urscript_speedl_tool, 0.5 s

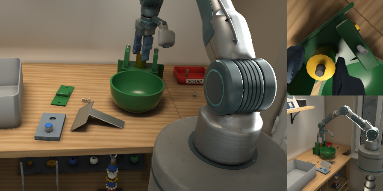R 59 590 1326, -1 100 0, 54 0 -84, 49. Base. Camera 741, 5 50 86, 100 -9 0

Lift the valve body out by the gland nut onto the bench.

speedl(in_tool([0.000, 0.000, 0.000, 0.00, 0.01, -0.03]), a=5)
rq_move(167)
set_base([0.000, 0.000, 0.000])
